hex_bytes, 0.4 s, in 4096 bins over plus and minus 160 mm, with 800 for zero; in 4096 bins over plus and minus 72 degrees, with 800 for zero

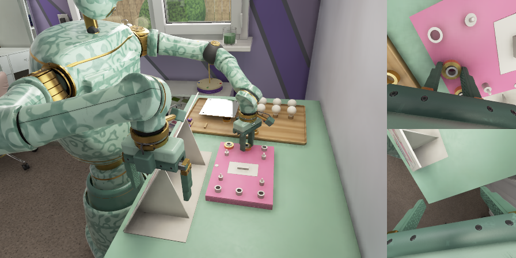R -97 418 434, 1 100 0, 93 0 -36, 110. L 162 660 891, 0 100 -2, -75 -1 -66, 36. Base. Camera 700, -4 54 84, 100 7 0

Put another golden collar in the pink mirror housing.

8008008008008008000007FD7FB7D7800800800932800800800
